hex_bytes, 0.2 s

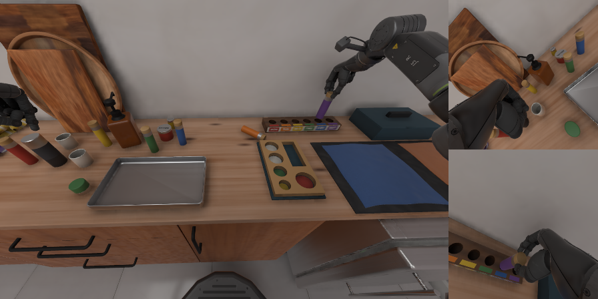R 415 250 565, 0 100 0, 11 0 99, 22, tips 15 27 124, 24 64 126, 6 64 125, -10 43 56, -22 42 51. L -478 221 304, 0 100 -1, -9 -1 -100, 0, tips 21 -44 80, 17 -48 125, 6 -44 75, -10 -40 66, -22 -39 60. Base. Head 0 37. Camera 414, 0 70 71, 100 0 0

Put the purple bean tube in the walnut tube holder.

7BB80C8038038048D9ECB800800800800800800800800800800800800800800800800800800800800800FFF800800800800800800800800800800800800800800800800800800800800
